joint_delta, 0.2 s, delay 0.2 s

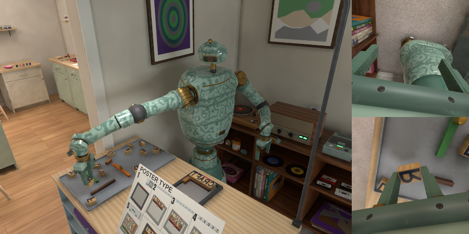R joints 135 82 97 36 25 83 -170, 6 -823 937, 0 0 -100, -59 81 0, 39. L joints 25 43 -54 116 75 -110 92, 331 207 762, 0 0 -100, 0 -100 0, 110. Torso joints 339. Base. Camera 1040 -1100 1711, -70 57 -42, 65 76 -4

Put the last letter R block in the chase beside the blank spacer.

R499505501491497504502491 L500500499501500499502500 B548531499
